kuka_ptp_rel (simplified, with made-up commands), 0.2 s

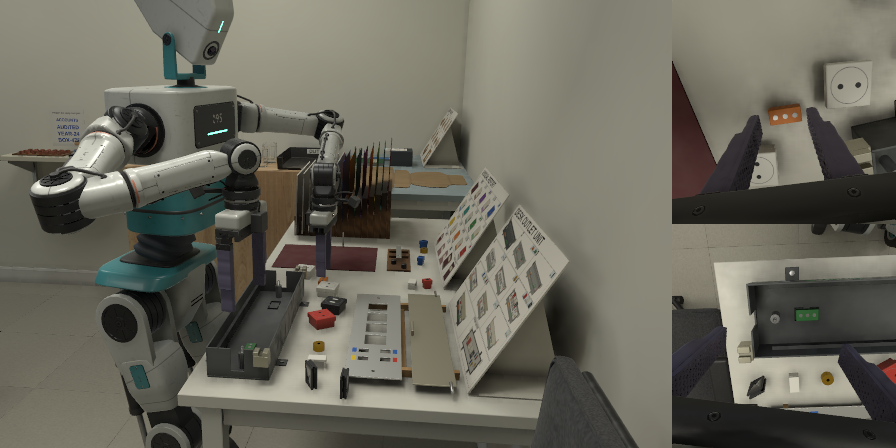R joints 45 69 -43 124 -100 101 -132, 360 -322 158, 0 0 -100, 0 100 0, 128. L joints 83 41 -108 117 74 -72 -96, 368 156 44, 0 0 -100, 9 -100 0, 52. Torso joints 391. Base. Camera 822 -1288 579, -27 93 -26, 96 28 1

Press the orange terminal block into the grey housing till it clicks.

L: PTP_REL {A1 -1.59, A2 -0.67, A3 -0.70, A4 -1.09, A5 -1.84, A6 1.06, A7 0.72}
